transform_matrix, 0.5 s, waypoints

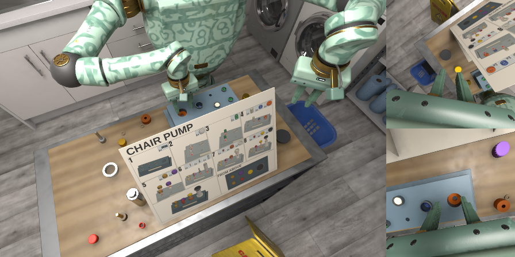R 373 -118 92, 13 3 -99, 22 -98 0, 43. L 540 185 256, 0 -1 -100, -55 -84 1, 24. Base. Camera 817 -162 729, -48 8 -87, 22 98 -3
right matrix: 0.967 0.219 0.127 0.373 0.218 -0.976 0.025 -0.118 0.129 0.003 -0.992 0.092; gripper: 0.043
left matrix: 0.835 -0.550 -0.001 0.540 -0.550 -0.835 -0.006 0.185 0.002 0.005 -1.000 0.256; gripper: 0.024
base: 0.000 0.000 0.000

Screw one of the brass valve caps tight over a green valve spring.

right matrix: 0.797 0.600 0.069 0.359 0.601 -0.799 0.016 -0.005 0.065 0.029 -0.997 0.116
left matrix: 0.835 -0.550 -0.001 0.540 -0.550 -0.835 -0.006 0.185 0.003 0.006 -1.000 0.255
